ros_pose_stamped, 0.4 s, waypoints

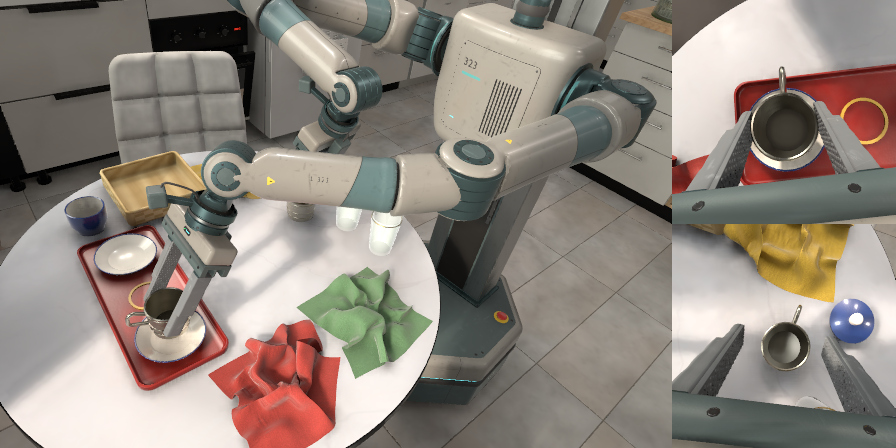R 505 -172 845, 5 -42 -91, -100 -9 -1, 87. L 891 -47 813, 49 -5 -87, -9 -100 1, 66. Camera 1058 428 1409, -58 -50 -64, -72 69 11
right_pose: {position: {x: 0.5046, y: -0.1718, z: 0.8450}, orientation: {x: 0.721, y: -0.658, z: 0.163, w: 0.144}}
right_gripper: {position: 0.0875}
left_pose: {position: {x: 0.8908, y: -0.0470, z: 0.8132}, orientation: {x: 0.966, y: -0.043, z: 0.255, w: 0.015}}
left_gripper: {position: 0.0659}

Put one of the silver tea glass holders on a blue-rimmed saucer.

right_pose: {position: {x: 0.5023, y: -0.1692, z: 0.8435}, orientation: {x: 0.717, y: -0.662, z: 0.161, w: 0.145}}
left_pose: {position: {x: 0.8939, y: -0.0472, z: 0.8029}, orientation: {x: 0.965, y: -0.041, z: 0.257, w: 0.013}}
left_gripper: {position: 0.0636}
